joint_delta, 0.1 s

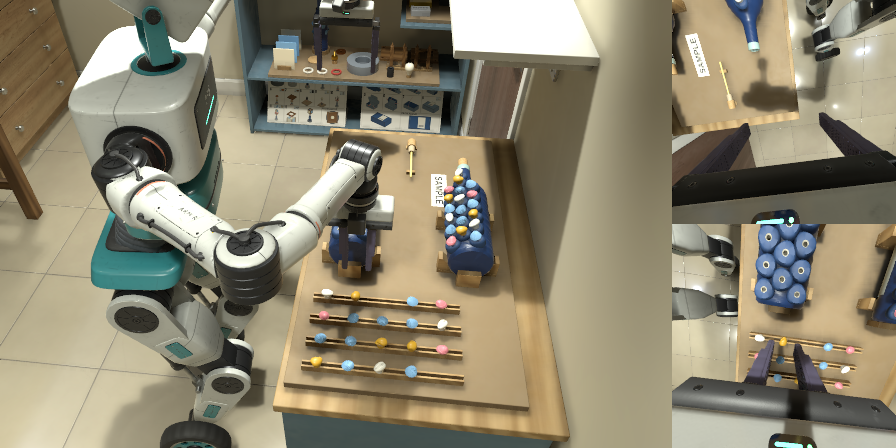R joints 97 47 -97 109 -86 86 -22, 438 -201 135, 0 1 -100, 99 -13 0, 36. L joints 129 66 -116 99 106 -98 114, 431 383 253, 0 0 -100, -99 12 0, 128. Torso joints 340. Base. Camera 385 -976 988, 1 72 -69, 100 -1 0

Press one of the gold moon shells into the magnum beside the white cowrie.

R459519480502457465485500 L500500500500500500500500 B500500500
